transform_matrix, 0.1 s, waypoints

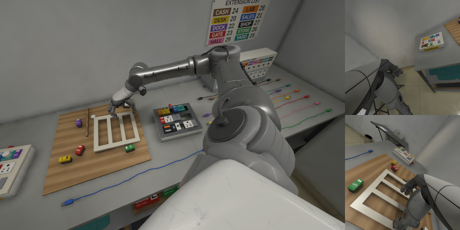R 611 -332 109, 0 2 -100, 57 82 1, 74, tips 11 6 134, 25 96 136, 7 96 135, -11 43 71. L 406 562 310, 0 0 -100, -100 0 0, 104, tips 9 10 133, 25 -112 135, 6 -113 135, -11 -113 131. Base. Head -52 46. Camera 103 -64 643, 42 -55 -72, -79 -61 0
right matrix: -0.822 0.570 0.000 0.611 0.570 0.822 0.015 -0.332 0.009 0.013 -1.000 0.109; gripper: 0.074; thumb: 0.011 0.006 0.134; index: 0.025 0.096 0.136; middle: 0.007 0.096 0.135; ring: -0.011 0.043 0.071
left matrix: 0.000 -1.000 -0.002 0.406 -1.000 0.000 0.001 0.562 -0.001 0.002 -1.000 0.310; gripper: 0.104; thumb: 0.009 0.010 0.133; index: 0.025 -0.112 0.135; middle: 0.006 -0.113 0.135; ring: -0.011 -0.113 0.131
base: 0.000 0.000 0.000
head: -0.916 0.801

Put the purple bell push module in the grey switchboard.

right matrix: -0.711 0.703 0.015 0.650 0.703 0.711 0.010 -0.304 -0.004 0.018 -1.000 0.107
left matrix: 0.000 -1.000 -0.001 0.405 -1.000 0.000 0.000 0.562 0.000 0.001 -1.000 0.310
head: -0.914 0.801
